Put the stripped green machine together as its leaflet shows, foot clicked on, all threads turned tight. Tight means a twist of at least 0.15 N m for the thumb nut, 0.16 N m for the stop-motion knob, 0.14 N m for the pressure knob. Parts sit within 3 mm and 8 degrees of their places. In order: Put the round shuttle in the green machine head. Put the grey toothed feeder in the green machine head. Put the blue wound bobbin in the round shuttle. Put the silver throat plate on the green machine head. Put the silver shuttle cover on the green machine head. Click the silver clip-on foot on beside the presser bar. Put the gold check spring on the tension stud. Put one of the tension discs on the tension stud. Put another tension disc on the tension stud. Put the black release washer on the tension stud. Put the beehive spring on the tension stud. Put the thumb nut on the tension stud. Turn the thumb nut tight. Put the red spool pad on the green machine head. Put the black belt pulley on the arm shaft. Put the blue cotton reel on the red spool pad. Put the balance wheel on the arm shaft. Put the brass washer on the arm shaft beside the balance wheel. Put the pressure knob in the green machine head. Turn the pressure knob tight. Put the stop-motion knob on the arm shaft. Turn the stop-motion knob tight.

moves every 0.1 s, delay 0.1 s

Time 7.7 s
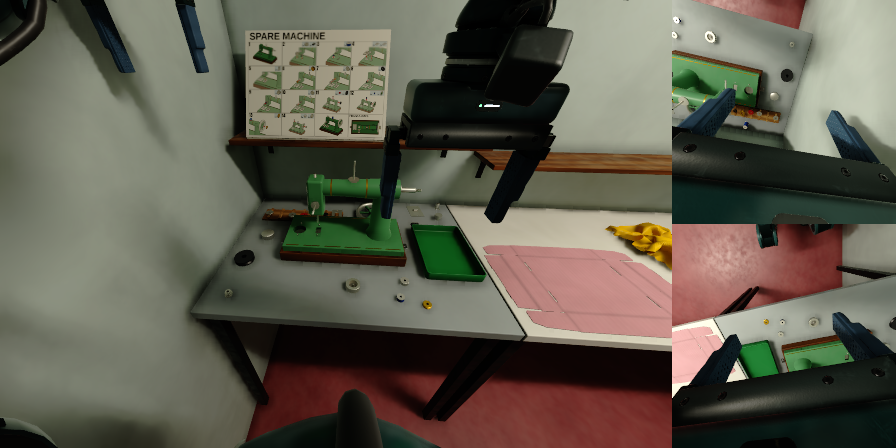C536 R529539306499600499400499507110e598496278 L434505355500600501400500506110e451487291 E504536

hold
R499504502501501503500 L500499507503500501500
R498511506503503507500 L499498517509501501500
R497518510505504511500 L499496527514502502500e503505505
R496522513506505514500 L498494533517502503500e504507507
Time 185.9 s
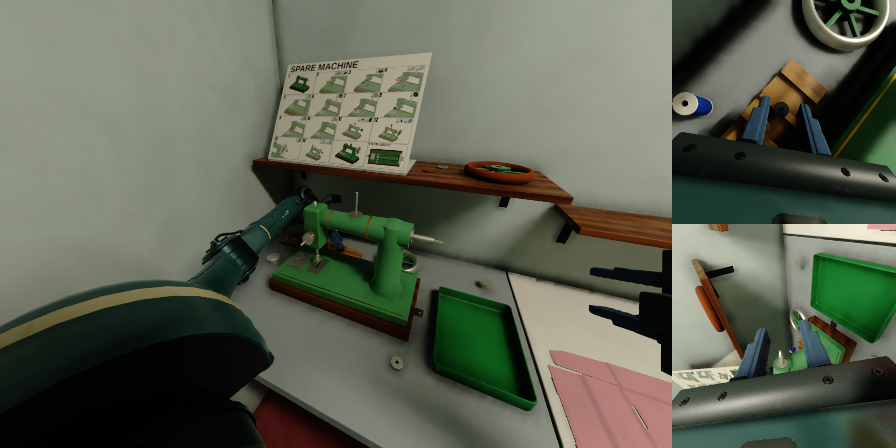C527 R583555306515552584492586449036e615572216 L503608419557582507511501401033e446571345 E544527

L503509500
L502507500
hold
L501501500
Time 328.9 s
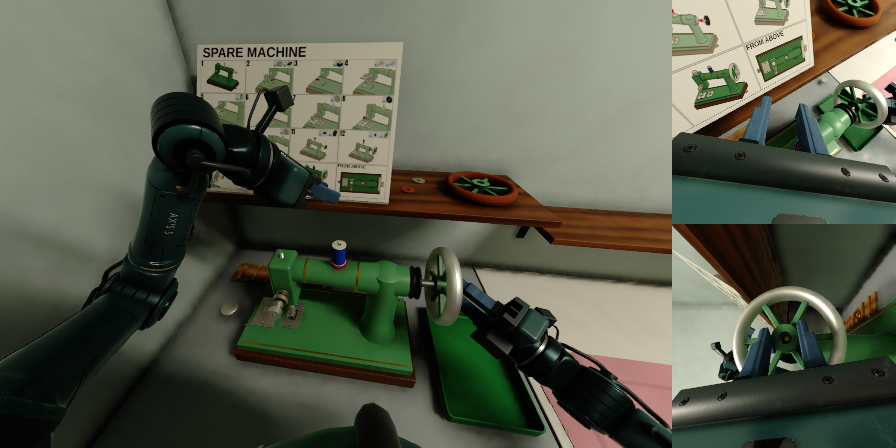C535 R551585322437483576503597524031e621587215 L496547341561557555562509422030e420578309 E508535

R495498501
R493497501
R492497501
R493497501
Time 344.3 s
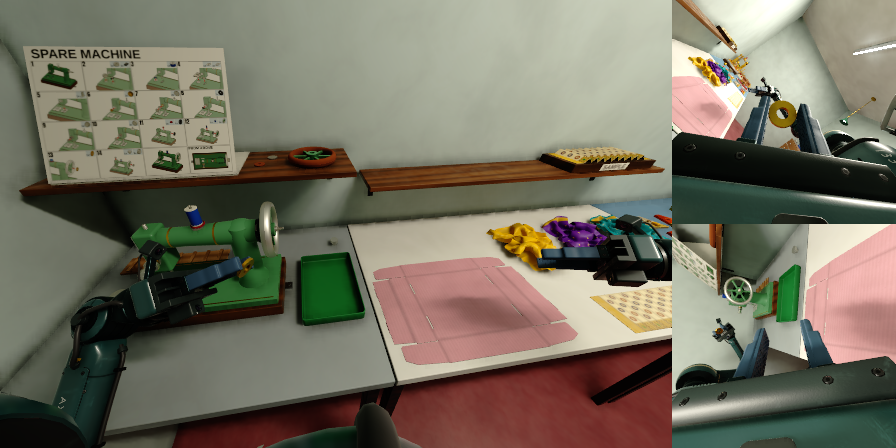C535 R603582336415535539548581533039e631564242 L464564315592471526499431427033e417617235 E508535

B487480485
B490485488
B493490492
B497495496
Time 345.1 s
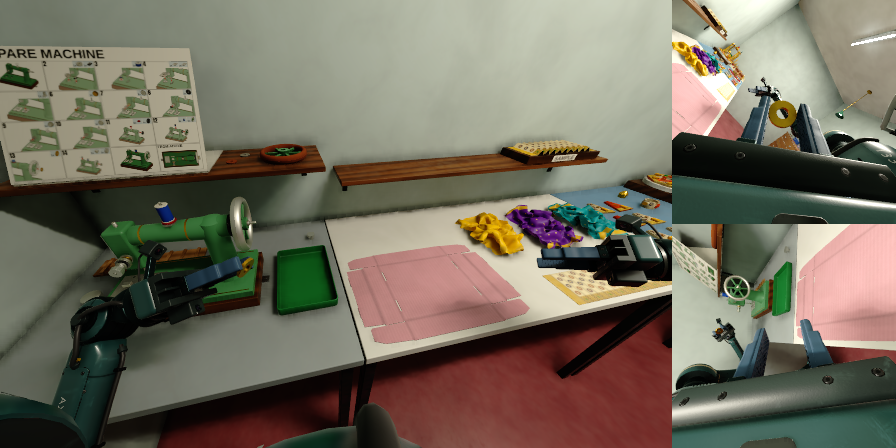C535 R603582336415535539548581533039e631564242 L464564315592471526499431427033e418617235 E508535

hold
hold
E508499
E531496
E565491
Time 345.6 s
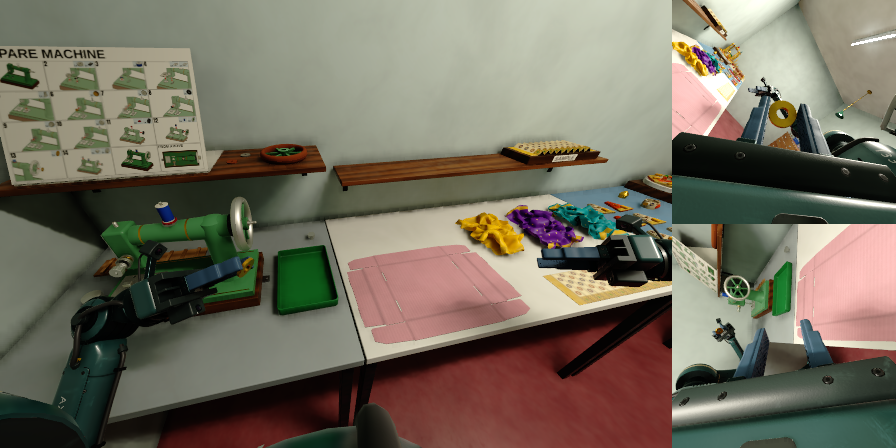C535 R604582336415535539549581533039e631564241 L465564315592471525498431427033e418617236 E508535

E598486
E618482
E620482
E603485
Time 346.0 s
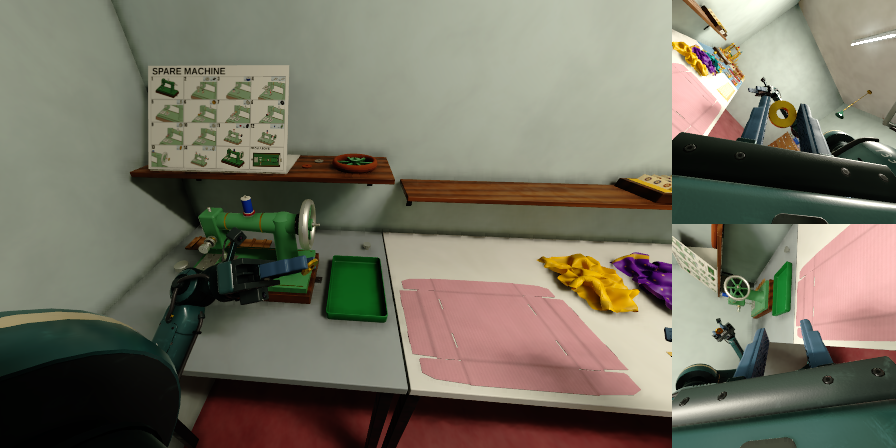C532 R633583295433535565557581515039e627565197 L495565322595471493474431432033e424618262 E528532

E571490
hold
hold
hold
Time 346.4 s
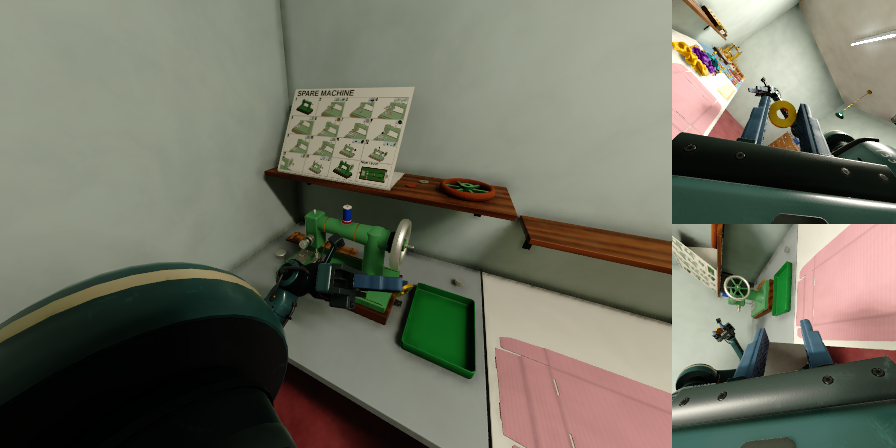C529 R647584243460535585558581494039e608566154 L528566317587471460452431445033e441619287 E549529

hold
hold
hold
L486497496501504501500
L471493492502508501500
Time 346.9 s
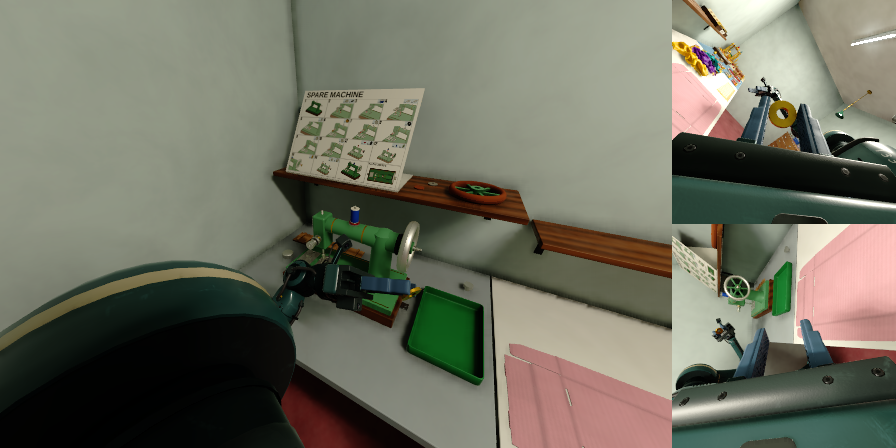C529 R648584241462535586558581493039e606566152 L530566317586471458451431446033e442619288 E550529

L459490488503512501500
L452487487504514502500
L449484486504516502500
L449481486503518502500
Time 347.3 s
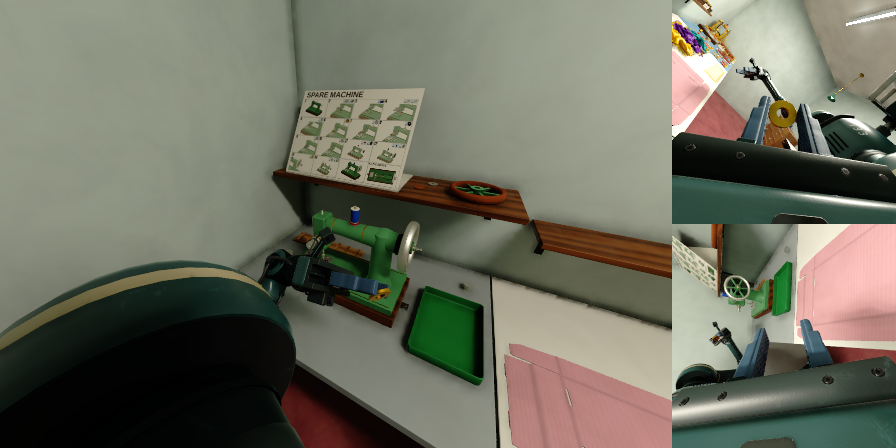C529 R648584241462535586558581493039e606566152 L514562313580475445445432451033e434615290 E550529

L451478488502519502500
L453475490502519503500
L457472492502520503500
L462471494501520502500
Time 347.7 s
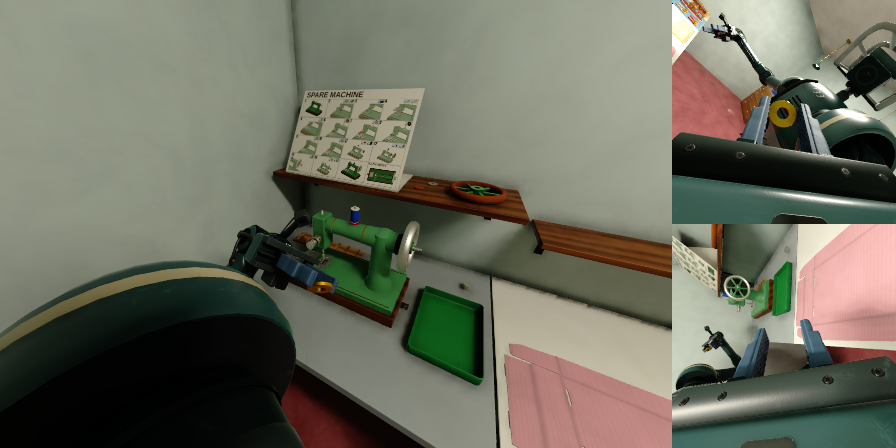C529 R648584241462535586558581493039e606566152 L493553307564480426437431464033e426609297 E550529

L469469496499520502500
L475468498498519502500
L481469500497519501500
L485470502496519501500
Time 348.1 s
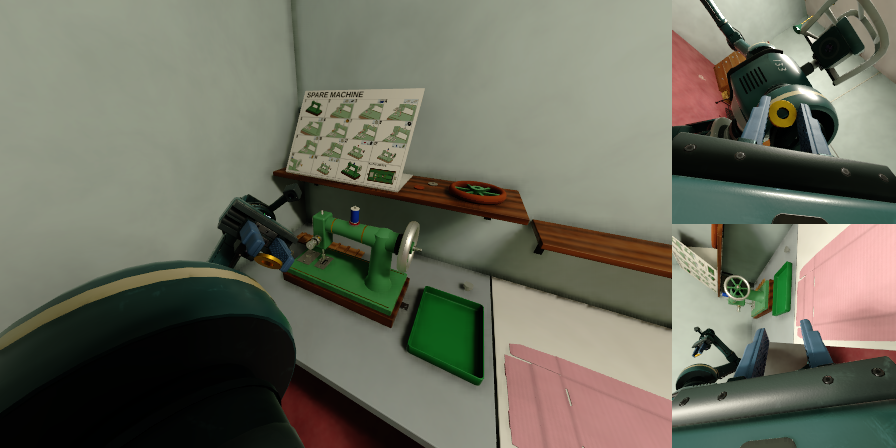C529 R648584241462535586558581493039e606566152 L481542305545482412432429480033e423601310 E550529

L490473504495519501500
L494474505494518501500
L497477506493518501500
L500480507492517501500
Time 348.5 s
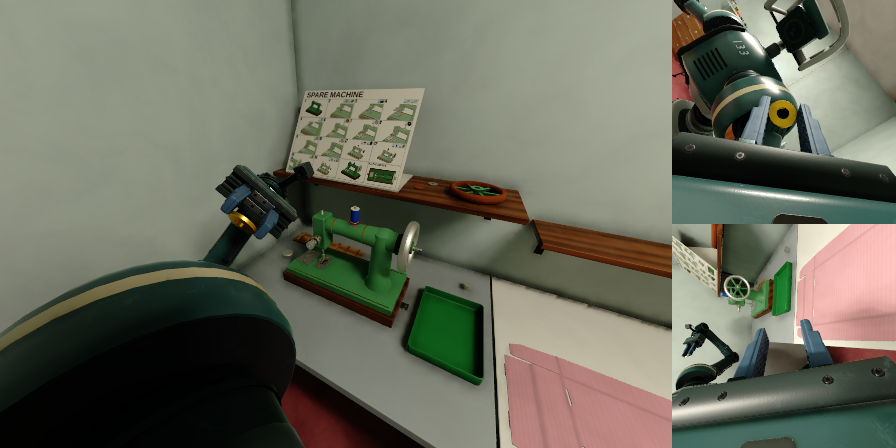C529 R648584241462535586558581493039e606566152 L476529306519477404431428503033e424592323 E550529

L503483508491516501500
L505485509490516500500e507484517
L506489509490516500500
L508492509489515500500
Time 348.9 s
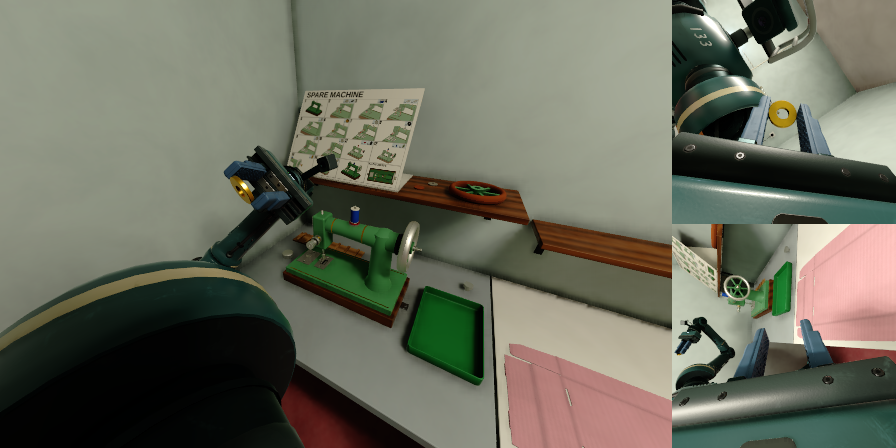C529 R648584241462535586558581493039e606566152 L476520310493464407437430532033e427584331 E550529

L510495510488515500500
L511498511488514501500
L512501512488514501500
L513503512487514501500
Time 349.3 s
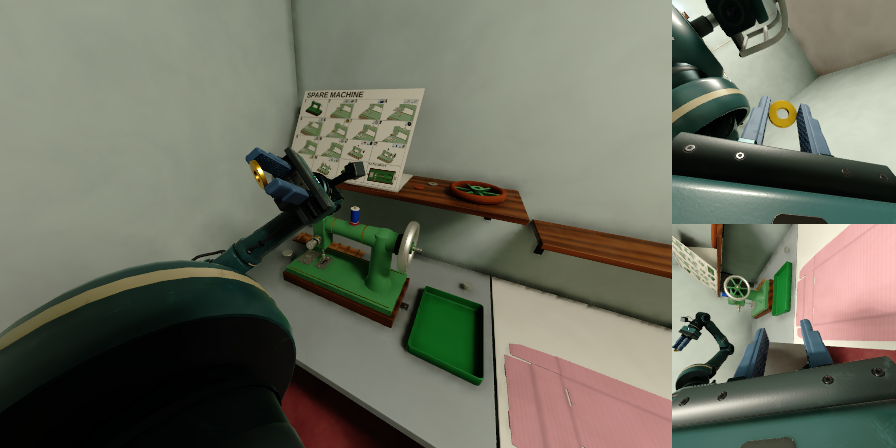C529 R648585241462535586558581493039e606566152 L480518314473449418447437557033e434584336 E550529

L515505513487514500500
L517507514487513501500
L519509514486512501500
L519511514486512501500
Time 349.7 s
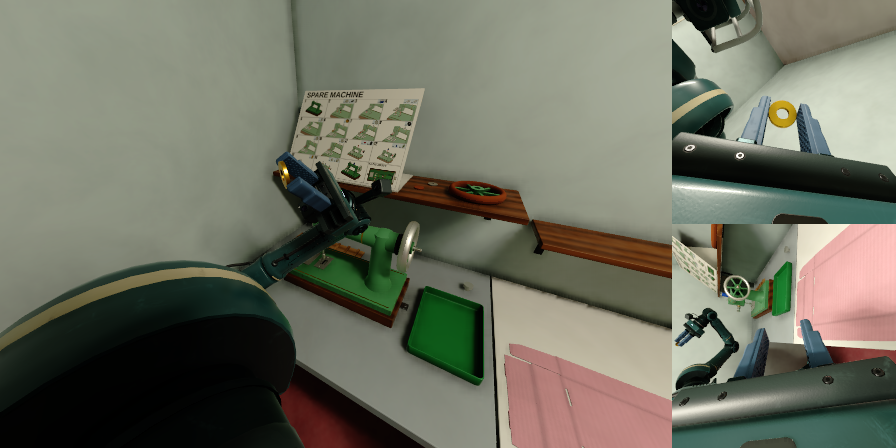C529 R648585241462535586558581493039e606566152 L486520320458435436461450577033e446591336 E550529

L520512514486512501500
L521513515486512501500
L522515516485512502500
L523517515485511502500
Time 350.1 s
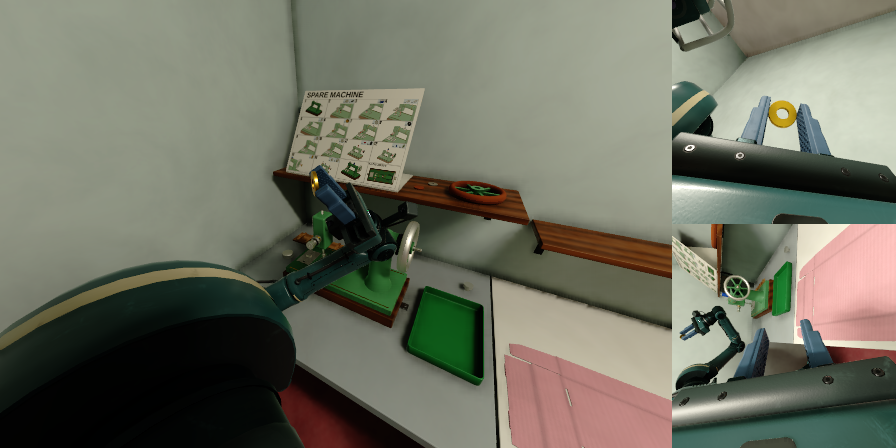C529 R648584241462535586558581493039e606566152 L495525326450424460476467591033e457600332 E550529

L525518515485511502500
L526518516485511502500e520513487
L526519516484511502500e518511487
L527521516484510503500
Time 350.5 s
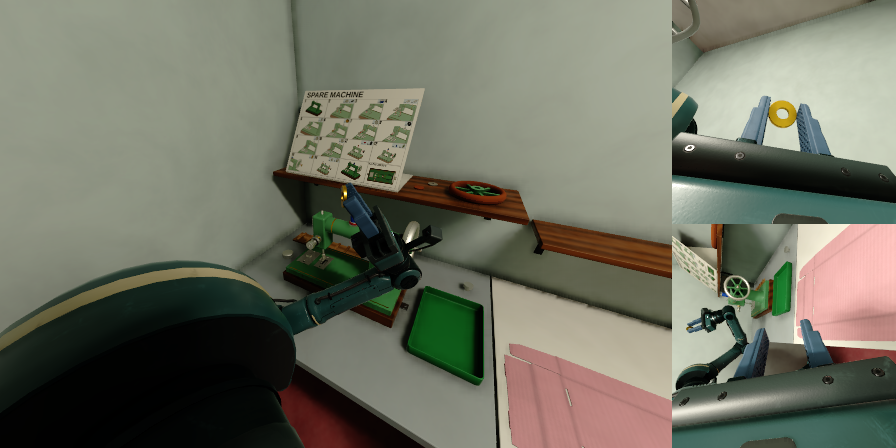C529 R648584241462535586558581493039e606566152 L504532332448417482491485598033e466606326 E550529

L528522516484510503500
L530523517484510503500
L531524517484510503500
L531525517484509503500
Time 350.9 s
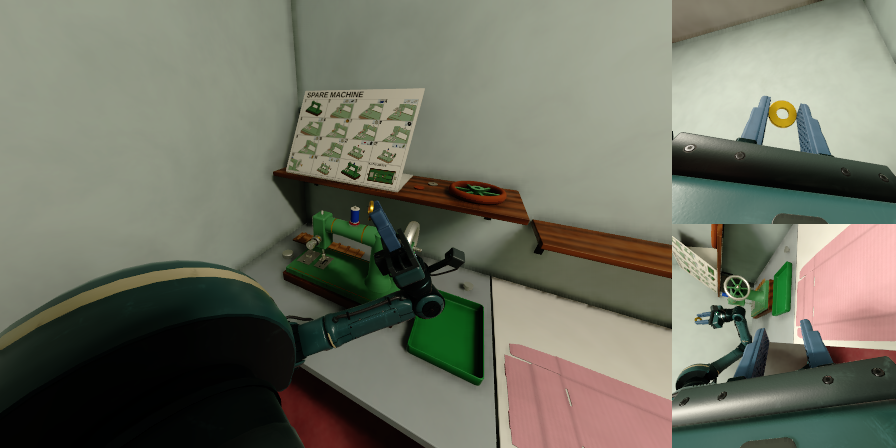C529 R648584241462535586558581493039e606566152 L517542340451414514508512599033e474611319 E550529

L531526517483509504500
L532526517484509504500
L533527517484508504500
L533528517483508504500
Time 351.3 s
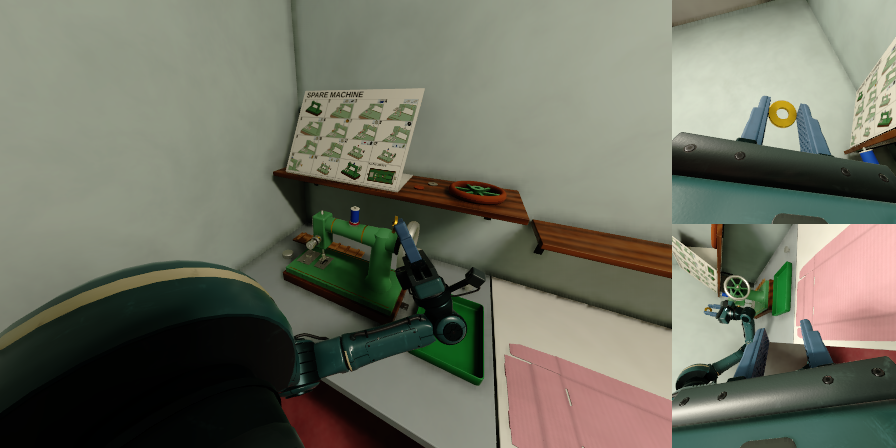C529 R648584241462535586558581493039e606566152 L531553347459418540519535592033e481614312 E550529

L533529517483508505500e516501488
L534529518483508505500e516500489
L533529519483507505500e517500489
L531529518483506505500e516500489
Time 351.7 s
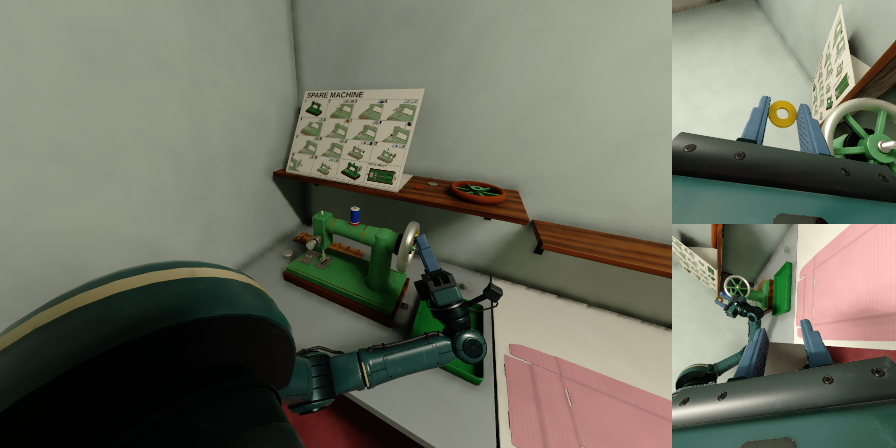C529 R648585241462535586558581493039e606566152 L545566355469429563526558578033e489615306 E550529

L529530519482506506500e514499490
L527530519482506506500e512498491
L523528519484505505500
L517524517486504504500
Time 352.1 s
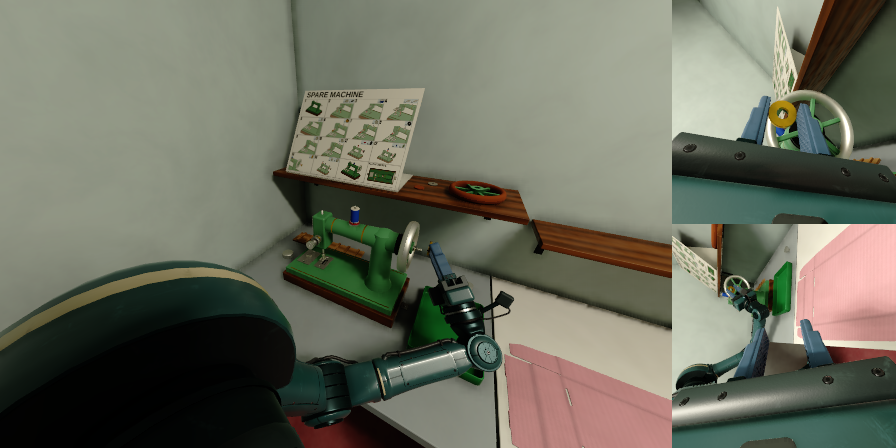C529 R648584241462535586558581493039e606566152 L557578363480446582526577558033e495614302 E550529

L506516514490503503500
L495508512494502502500
L493503507
hold
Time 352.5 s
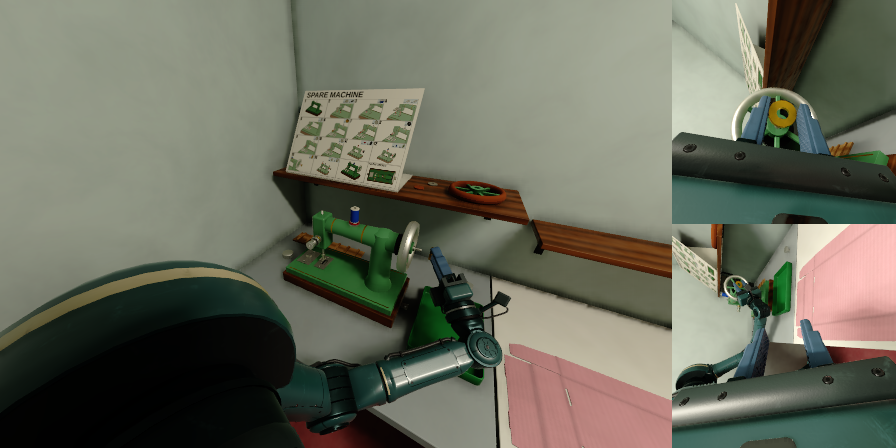C529 R648585241462535586558581493039e606566152 L561586369486457589525586545033e496614301 E550529

L499500500
hold
hold
hold
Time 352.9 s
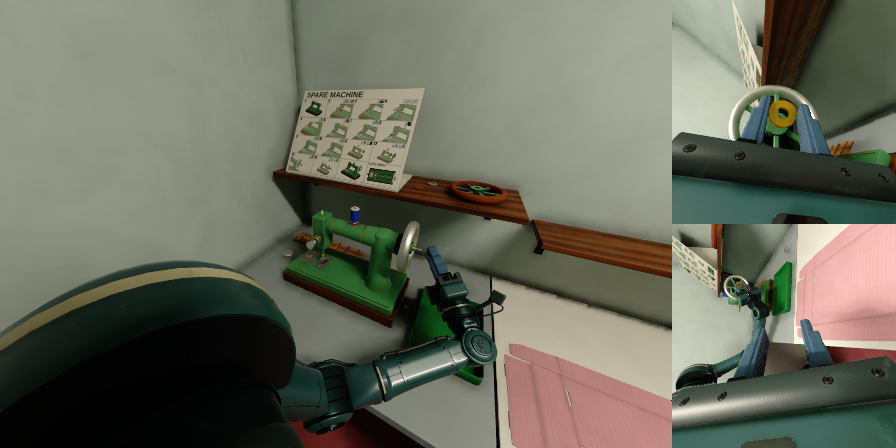C529 R648584241462535586558581493039e606566152 L560586370486458590525586544033e495614301 E550529

hold
L498500502500499500500
L496499503
L495499503500499500500
L495500503
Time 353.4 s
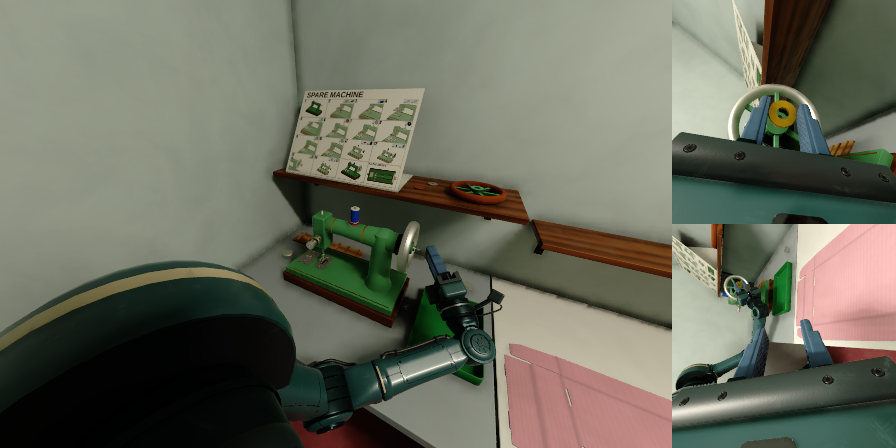C529 R648584241462535586558581493039e606566152 L559586370485458590524586544033e495614301 E550529

L495500503
L496500503
L496500503
L495500503
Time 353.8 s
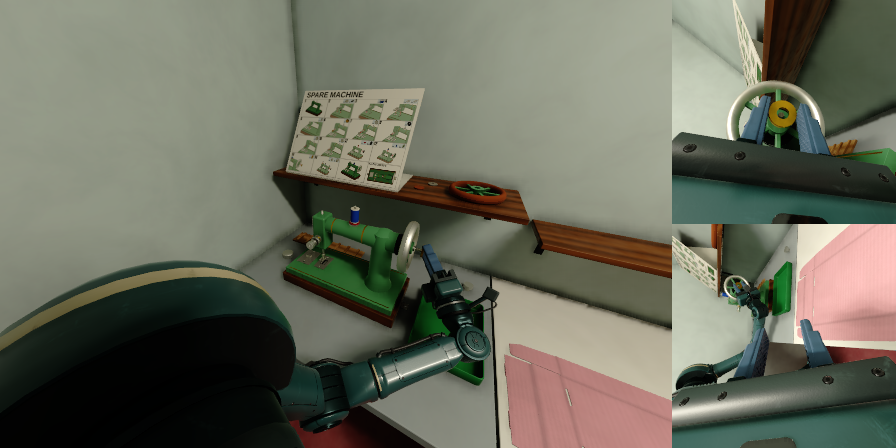C529 R648584241462535586558581493039e606566152 L557586372485458590524586544033e493615302 E550529

L495500502
L495500502
L496500503
L495500503
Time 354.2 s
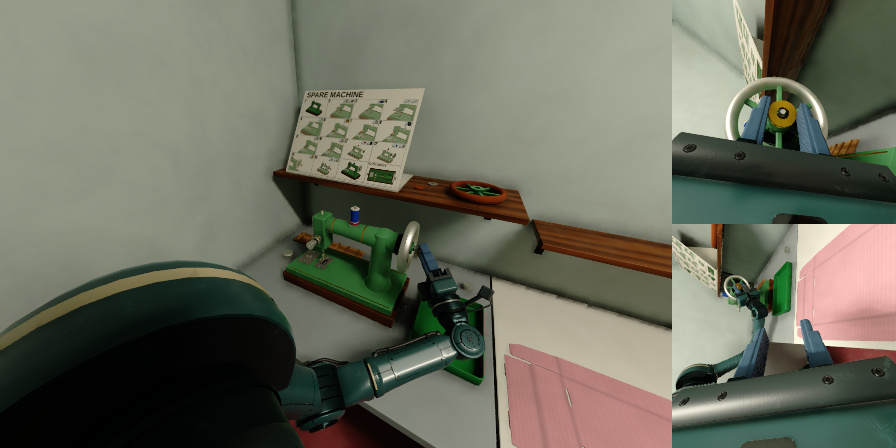C529 R648584241462535586558581493039e606566152 L555586373485458590524586544033e491615302 E550529

L495500503
L495500503
L495500503
L496500502
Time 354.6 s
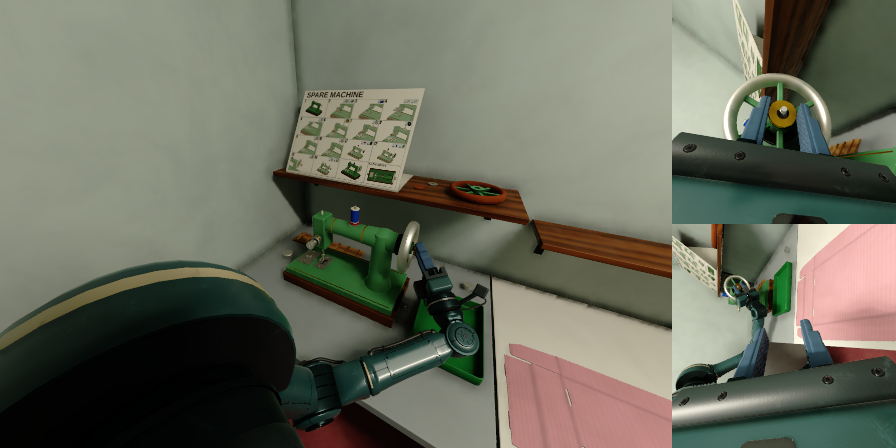C529 R648584241462535586558581493039e606566152 L553586374485458590524586544033e490616302 E550529

hold
hold
L500500500500500500500
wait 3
L499500500500500500510
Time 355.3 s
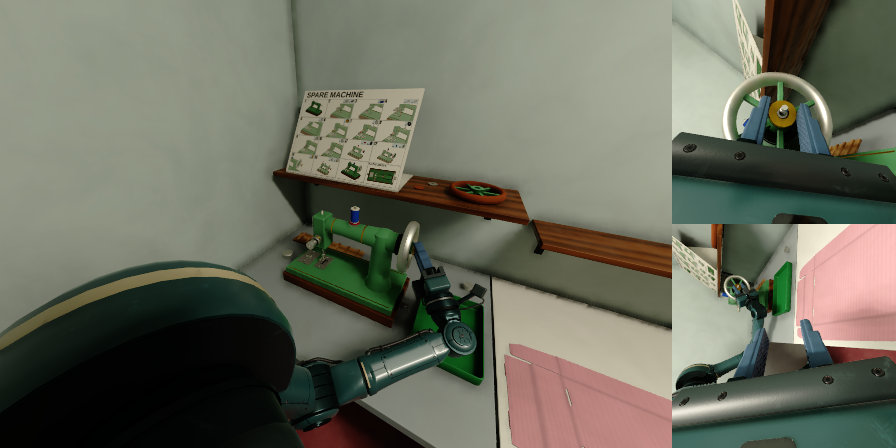C529 R648584241462535586558581493039e606566152 L552586374486458590524586544033e489616302 E550529

L499500500500500500507
hold
hold
hold
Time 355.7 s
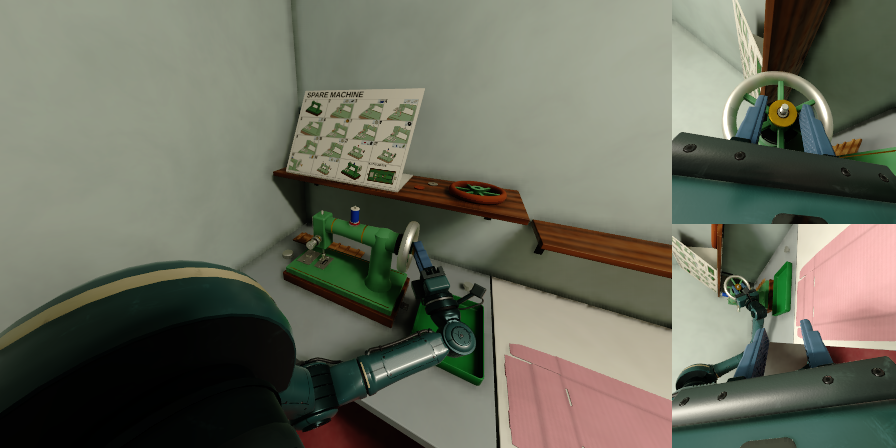C529 R648584241462535586558581493039e606566152 L552586374486458590524586544040e489616302 E550529

hold
hold
hold
L501500500500499500500
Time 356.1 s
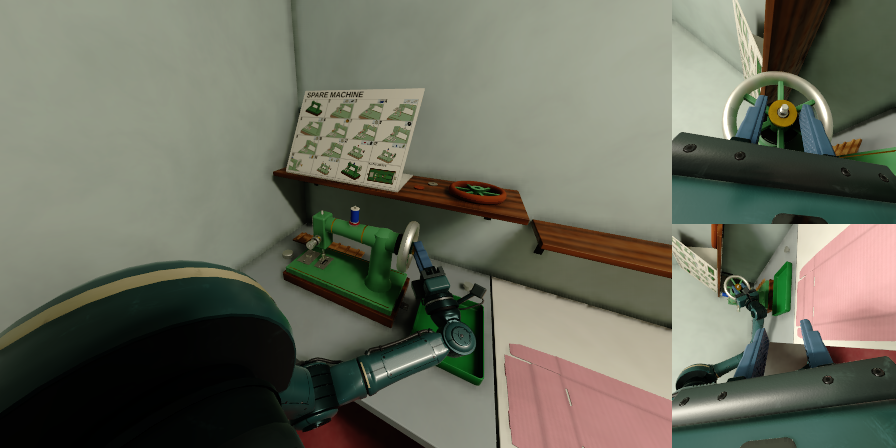C529 R648584241462535586558581493039e606566152 L552586374486458590524586544040e489616302 E550529

hold
hold
hold
L505504489
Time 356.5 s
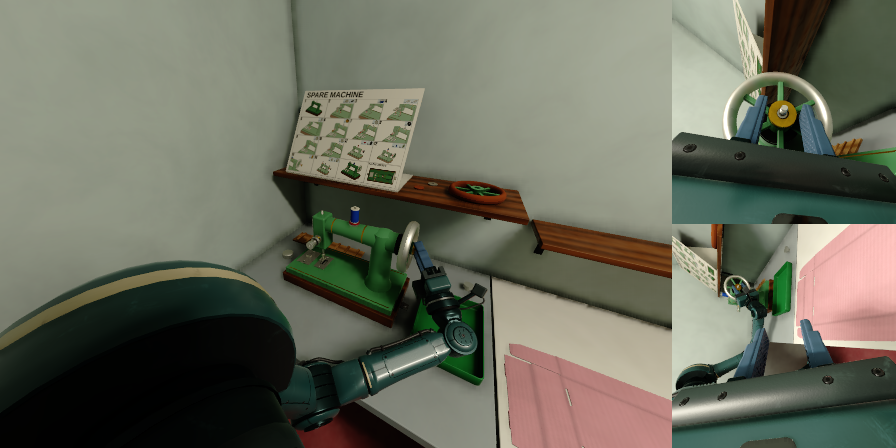C529 R648584241462535586558581493039e606566152 L552586374485458590524586544040e489616302 E550529

L511507479500500501500
L513504479503498506500
L511498486505496511500
L509495492507495515500
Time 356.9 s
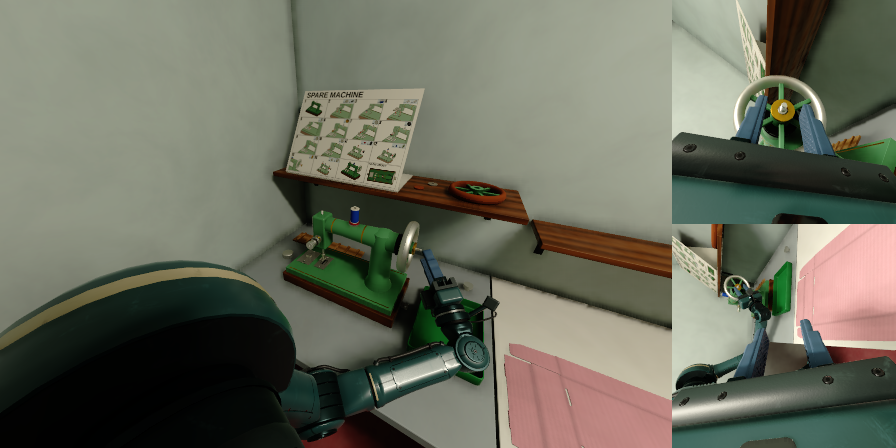C529 R648585241462535586558581493039e606566152 L556588368486457589521587546040e491616299 E550529

L509493495508495516500
L509491496508494517500
L509491497508494517500
L509491497508494517500
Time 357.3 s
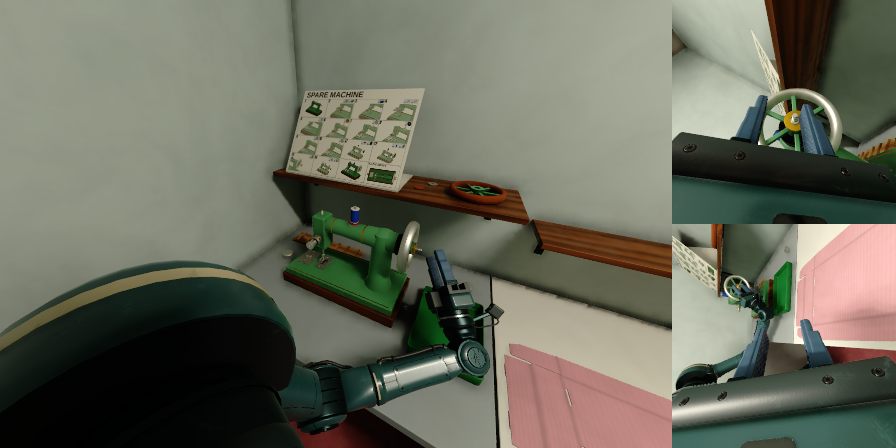C529 R648584241462535586558581493039e606566152 L560584365491443582494582557040e493615301 E550529

L509492497508495516500e498497510
L509491497508495516500e497497511
L509492498508494516500
L510493498508494516500
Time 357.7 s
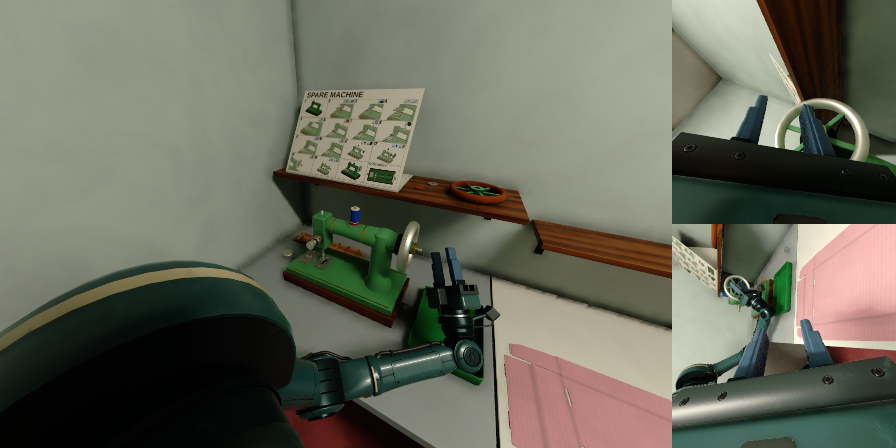C529 R648584241462535586558581493039e606566152 L564581364500433574470570564040e492614305 E550529

L510493498509494516500
L509493498509495516500
L509494498508495516500
L510495498508494516500
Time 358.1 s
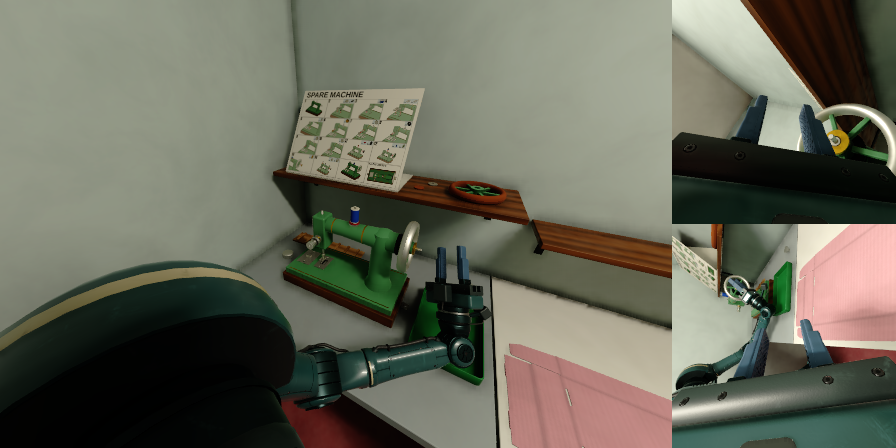C529 R648584241462535586558581493039e606566152 L568578363509426566452555568040e490613308 E550529

L510496498509494516500
L510496499509494516500
L510497499509494516500
L510498499509494516500e492496511
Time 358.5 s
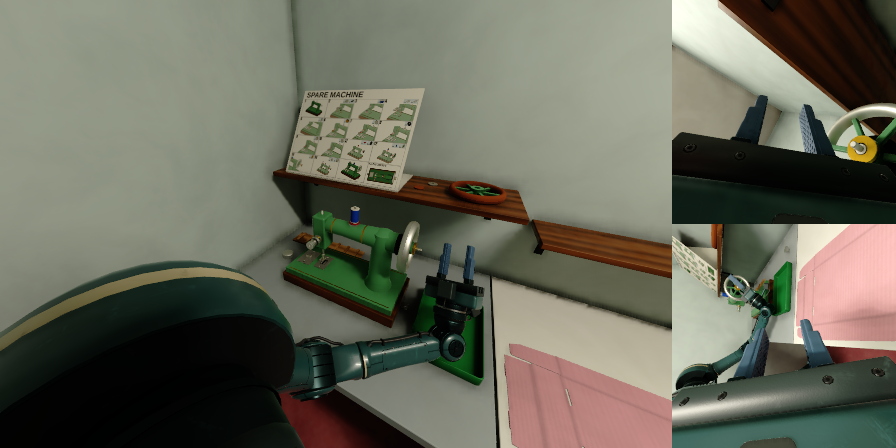C529 R648584241462535586558581493039e606566152 L572576362522421558435533569040e488612311 E550529

L510500499509495516500
L510501499509495516500
L510501499510494515500
L510502499510494515500
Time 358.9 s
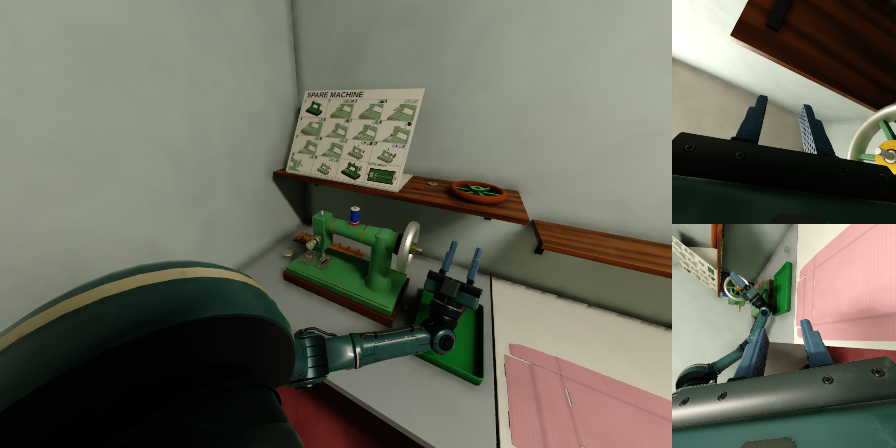C529 R648585241462535586558581493039e606566152 L576576362536421550425507565040e485611315 E550529

L510504500510494515500
L510505500510494516500
L509505500510495516500
L509506500510495515500
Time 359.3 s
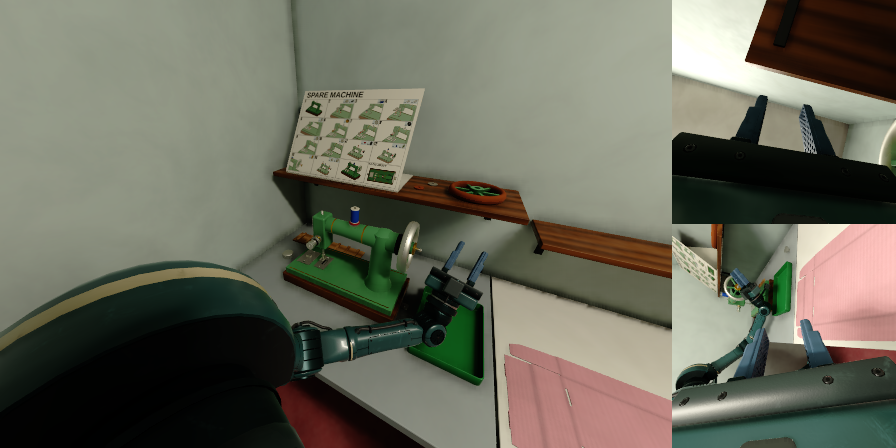C529 R648585241462535586558581493039e606566152 L581578362551425541421477556040e482610318 E550529

L509507500510494515500
L510507500510494515500
L510508501510495515500
L510509501510495515500e494495509
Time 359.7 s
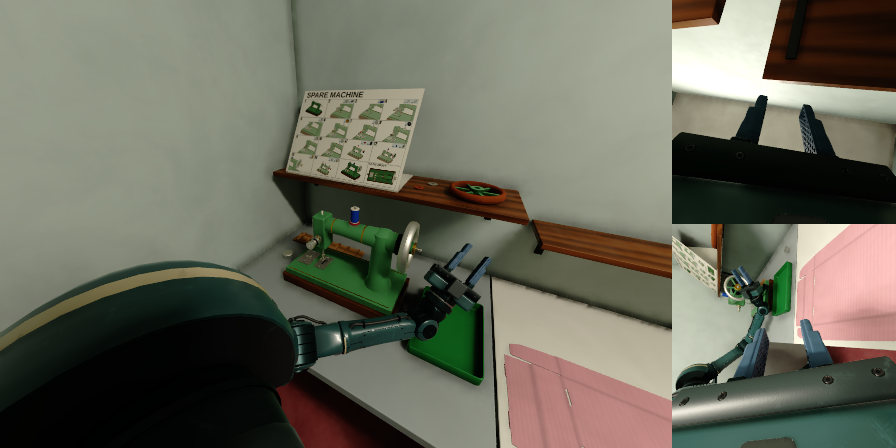C529 R648585241462535586558581493039e606566152 L585581362564432535424452544040e479609320 E550529

L509509501510495515500
L509510502510495515500
L509511501511495515500
L509511502511495515500
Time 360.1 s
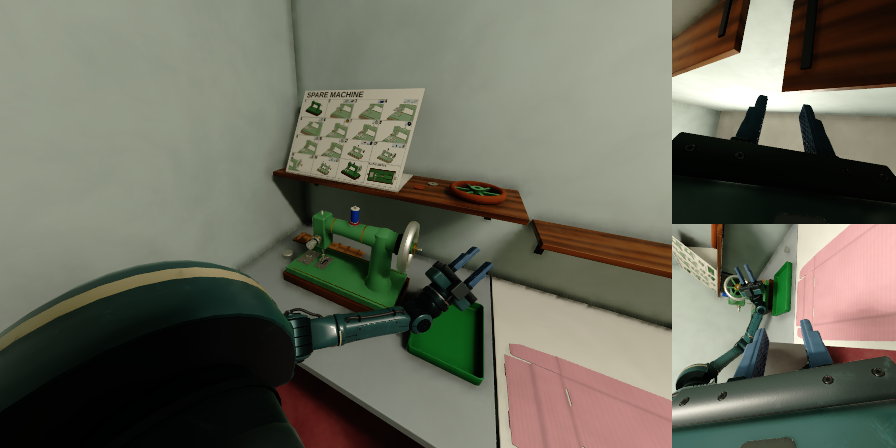C529 R648584241462535586558581493039e606566152 L588584363574441532433433532040e476607323 E550529

L509511502511495515500
L509511503511495515500
L509512503511495515500
L508512503511495515500
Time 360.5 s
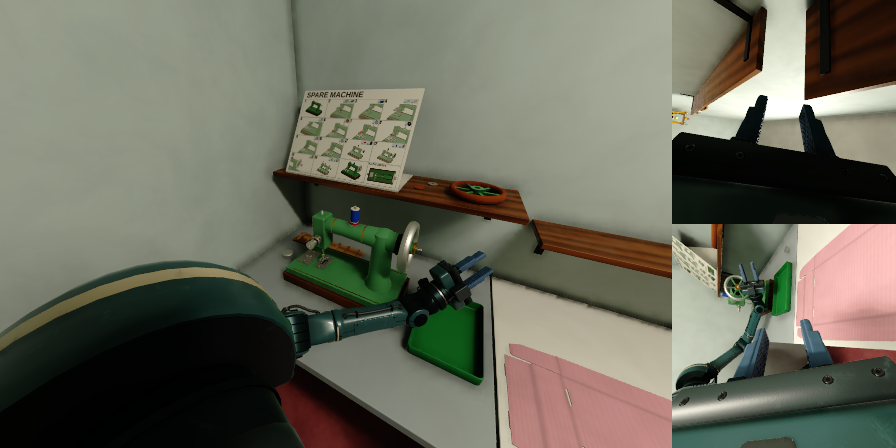C529 R648584241462535586558581493039e606566152 L593590364585456529451414513040e475606325 E550529

L508513504510496515500
L508513504510496515500
L508513505511496515500
L508514504511496515500
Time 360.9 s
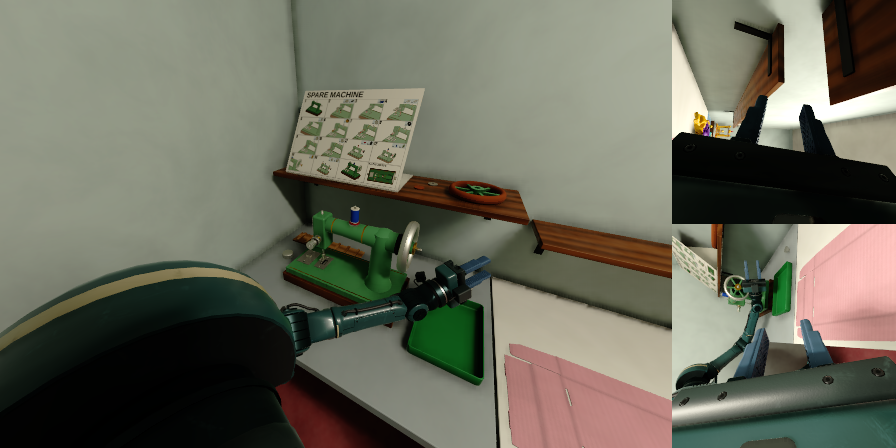C529 R648584241462535586558581493039e606566152 L596595366591471529471404496040e475606325 E550529

L507513505511496515500
L507514505511497516500
L507513506511497515500
L506514506511497515500
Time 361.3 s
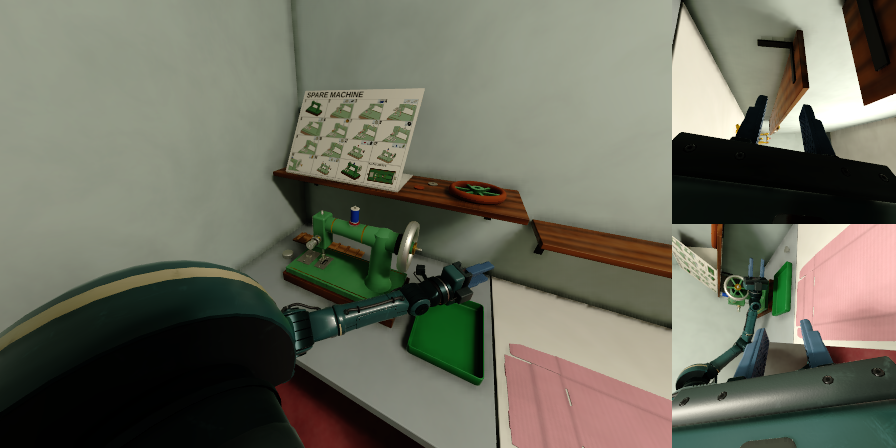C529 R648584241462535586558581493039e606566152 L599601368595488530494402479040e476606325 E550529

L506514506511497515500
L506513507511497515500
L506513507511497516500
L505513507511497516500
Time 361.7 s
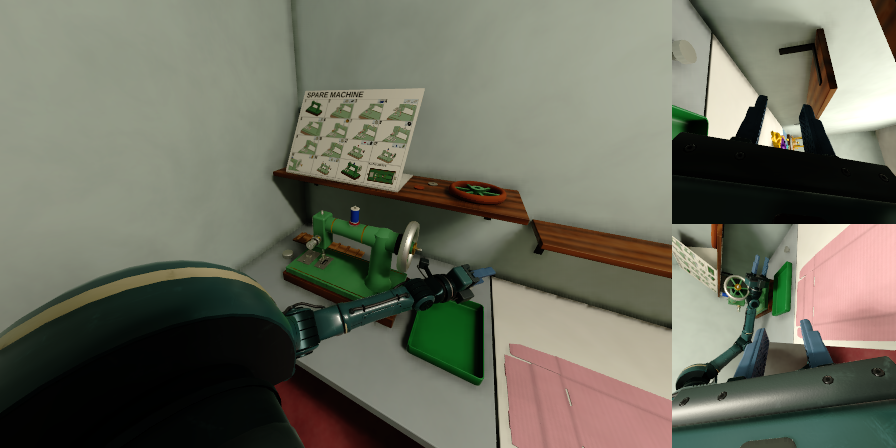C529 R648584241462535586558581493039e606566152 L601606370594501533513407466040e479605325 E550529

L505514507511498516500e510498499
L505514508511498516500
L504512508510498515500
L504512508510498515500
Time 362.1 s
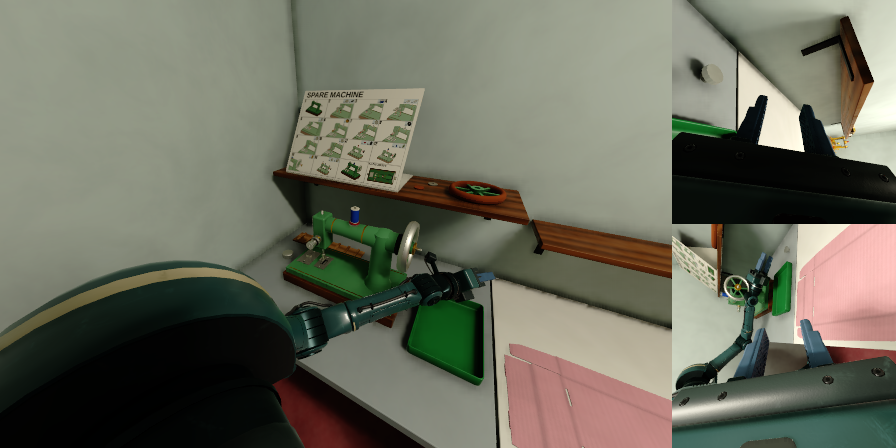C529 R648584241462535586558581493039e606566152 L603613374590520538538422451040e483604325 E550529

L503513508510499516500
L503512509511499516500
L502512510511499516500
L502512510510499516500
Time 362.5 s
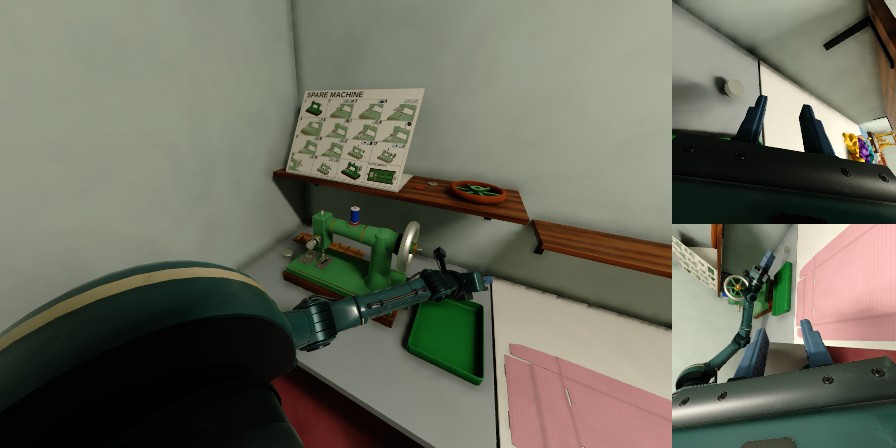C529 R648584241462535586558581493039e606566152 L605618378583534544555441441040e488601327 E550529

L502510510510499517500
L501510511510499517500
L501510511509500517500
L500511512509500517500
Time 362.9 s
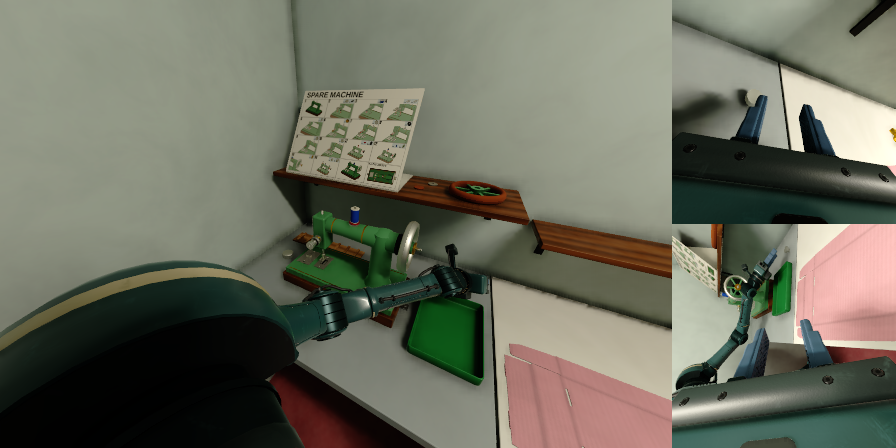C529 R648584241462535586558581493039e606566152 L605622382573546551568465435040e493596329 E550529

L500510512509500516500
L499509512509501515500
L499508511508501514500
L500508509506501511500
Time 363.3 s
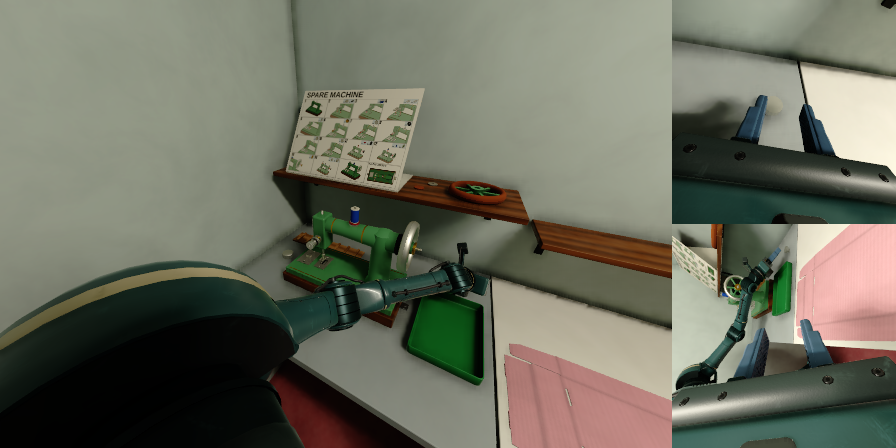C529 R648585241462535586558581493039e606566152 L605626387563554556572487432040e500591330 E550529

L501508506504500508500
L501505504502500504500
hold
hold
